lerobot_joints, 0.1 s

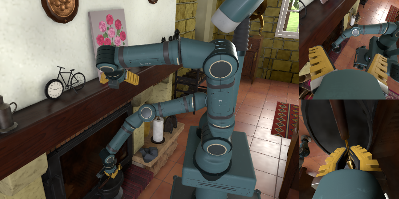R joints -2 101 6 48 -63 51 154, 623 -71 483, 3 -31 -95, 97 -21 10, 3. L joints 3 -1 -2 98 30 81 87, 447 184 1200, 8 -76 -65, -99 -11 1, 87. Torso joints 5. Camera 132 1026 1523, 21 -89 -41, -97 -23 1
{"right_j1.pos": -1.8, "right_j2.pos": 100.7, "right_j3.pos": 6.0, "right_j4.pos": 47.9, "right_j5.pos": -63.0, "right_j6.pos": 51.1, "right_j7.pos": 153.5, "right_grip.pos": 3, "left_j1.pos": 2.6, "left_j2.pos": -0.5, "left_j3.pos": -2.2, "left_j4.pos": 98.0, "left_j5.pos": 30.0, "left_j6.pos": 81.2, "left_j7.pos": 86.7, "left_grip.pos": 100, "t1.pos": 5.5}

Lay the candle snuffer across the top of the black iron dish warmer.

{"right_j1.pos": -1.7, "right_j2.pos": 101.4, "right_j3.pos": 6.0, "right_j4.pos": 47.0, "right_j5.pos": -63.0, "right_j6.pos": 51.0, "right_j7.pos": 153.2, "right_grip.pos": 0, "left_j1.pos": 2.6, "left_j2.pos": -0.5, "left_j3.pos": -2.2, "left_j4.pos": 98.0, "left_j5.pos": 30.0, "left_j6.pos": 81.2, "left_j7.pos": 86.7, "left_grip.pos": 100, "t1.pos": 5.5}
